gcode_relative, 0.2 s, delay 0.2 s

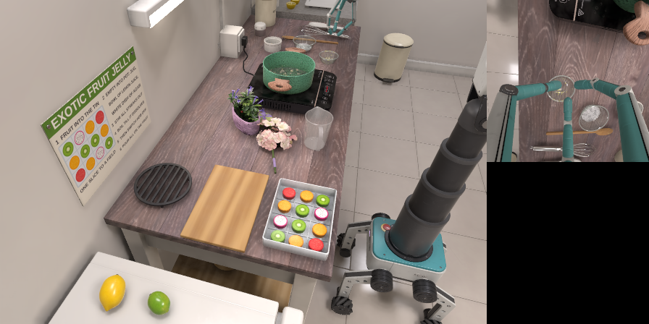R 475 -529 179, 16 0 -99, 91 -38 15, 26, tips 0 -19 200, 16 10 199, -17 10 199. Base. Camera 457 995 808, 20 -69 -69, -96 -27 0

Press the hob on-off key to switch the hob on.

M100 (base) -5.0 46.5 0.0
